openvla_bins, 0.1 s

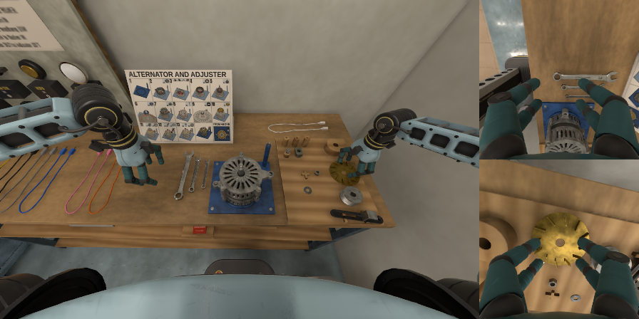R 420 27 633, 0 58 82, 19 80 -57, 53, tips 19 -35 131, 19 35 131, -19 35 131, -19 -34 131. L -258 33 484, 0 58 82, 1 -82 58, 55, tips 19 35 132, 19 -36 131, -19 -35 131, -19 35 131. Base. Head 0 54. Camera 577, 0 -58 -81

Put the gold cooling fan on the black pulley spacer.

128 130 130 128 128 128 121 128 128 128 128 128 128 128 128 128 128 128 128 128 128 128 128 128 128 125 128 128 128 128 128 128 128 128 128 128 128 128 128 128 128 128 128
